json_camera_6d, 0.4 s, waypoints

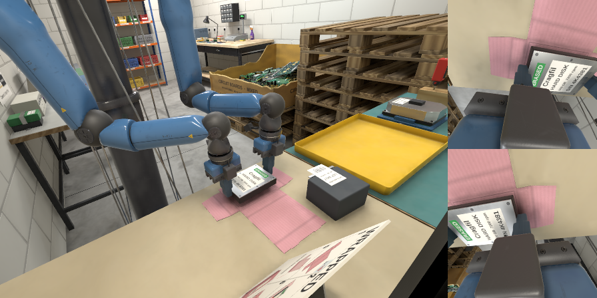R 10 130 702, 14 84 53, -83 39 -40, 0. L 148 71 771, 4 88 47, -84 28 -47, 0. Base. Camera 504, -9 -86 -50
{"right": {"position": [0.010, 0.130, 0.702], "rotation": [0.541, 0.384, -0.748, -0.830, 0.388, -0.401], "gripper": 0.000}, "left": {"position": [0.148, 0.071, 0.771], "rotation": [0.544, 0.374, -0.751, -0.838, 0.283, -0.466], "gripper": 0.000}, "base": [0.000, 0.000, 0.000]}

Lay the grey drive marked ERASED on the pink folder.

{"right": {"position": [0.018, 0.132, 0.706], "rotation": [0.543, 0.378, -0.749, -0.824, 0.411, -0.390], "gripper": 0.000}, "left": {"position": [0.144, 0.080, 0.772], "rotation": [0.552, 0.374, -0.746, -0.834, 0.258, -0.488], "gripper": 0.000}, "base": [0.000, 0.000, 0.000]}
